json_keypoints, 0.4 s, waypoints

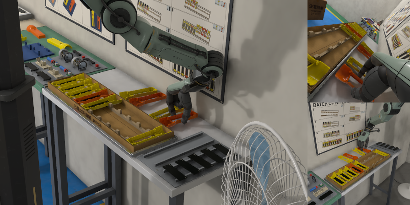R 429 -353 21, 2 -1 -100, 49 87 0, 18, tips 19 29 149, 20 80 150, 8 52 89, -13 48 80. Base. Camera -1048 -806 870, 83 31 -46, 36 -93 2
{"arm": {"points": [427.1, -351.9, 141.3, 419.9, -369.7, 21.4, 438.5, -336.8, 21.3], "thumb": [19.3, 29.3, 148.8], "index": [20.1, 80.3, 150.2], "middle": [8.2, 52.0, 89.1], "ring": [-13.4, 48.1, 79.5]}, "base": [0.0, 0.0, 0.000]}

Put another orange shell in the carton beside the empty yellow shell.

{"arm": {"points": [427.3, -352.4, 147.4, 424.2, -362.8, 27.4, 434.5, -344.7, 27.4], "thumb": [20.3, 42.6, 146.0], "index": [22.1, 67.8, 146.8], "middle": [8.2, 52.1, 82.4], "ring": [-13.5, 48.5, 73.5]}, "base": [-0.1, 0.0, 0.000]}
